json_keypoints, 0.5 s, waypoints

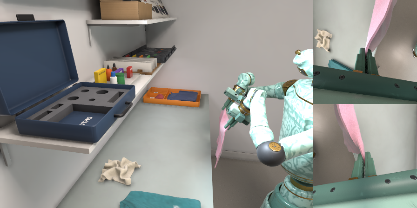R 456 -136 1083, 49 18 -85, 87 0 50, 4. L 457 88 1080, 48 -17 -86, -87 2 -49, 3. Base. Camera 611 1116 1606, 19 -91 -38, -98 -20 0
{"right": {"points": [396.7, -157.7, 1184.8, 445.2, -136.5, 1076.4, 466.4, -136.5, 1088.7]}, "left": {"points": [399.5, 108.4, 1182.9, 447.2, 87.9, 1074.1, 467.4, 87.5, 1085.5]}, "base": [0.0, 0.0, 0.000]}

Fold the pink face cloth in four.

{"right": {"points": [382.1, -158.8, 1171.5, 430.9, -137.5, 1063.3, 451.3, -137.5, 1075.1]}, "left": {"points": [384.4, 110.3, 1169.2, 431.9, 89.8, 1060.3, 452.3, 89.4, 1071.8]}, "base": [-0.2, 0.0, 0.000]}
